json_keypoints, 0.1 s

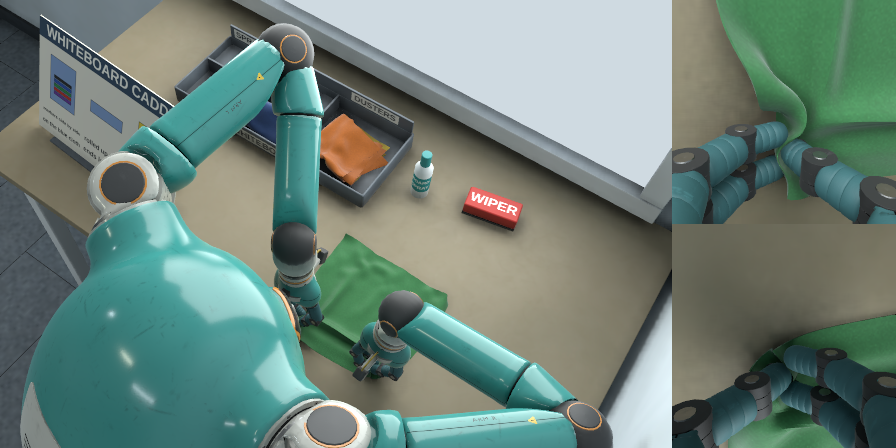R 295 -99 17, -7 8 -99, -26 96 10, 0, tips 0 -4 145, 12 8 146, -12 4 145. L 248 58 18, -3 -10 -99, 26 -96 8, 0, tips 0 7 145, 12 -6 146, -12 -6 146. Base. Camera -79 -410 1264, 34 40 -85, 79 -62 3
{"right": {"points": [304.2, -108.7, 136.5, 297.9, -108.3, 16.2, 292.7, -89.1, 18.2], "thumb": [0.0, -4.4, 144.6], "index": [11.5, 8.3, 145.9], "middle": [-11.5, 4.5, 144.5]}, "left": {"points": [252.2, 69.2, 137.2, 250.6, 47.9, 18.7, 245.5, 67.2, 17.0], "thumb": [0.0, 7.0, 145.1], "index": [11.5, -6.0, 145.8], "middle": [-11.5, -5.9, 145.8]}, "base": [0.0, 0.0, 0.000]}

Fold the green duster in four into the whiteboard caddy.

{"right": {"points": [305.0, -114.2, 133.5, 301.5, -124.9, 12.1, 290.4, -84.0, 16.3], "thumb": [0.0, -21.4, 145.5], "index": [11.5, 20.3, 146.9], "middle": [-11.5, 20.5, 146.5]}, "left": {"points": [250.6, 74.1, 135.2, 251.4, 42.8, 17.5, 240.6, 83.0, 14.1], "thumb": [0.0, 21.0, 146.1], "index": [11.5, -20.0, 146.8], "middle": [-11.5, -19.9, 146.8]}}
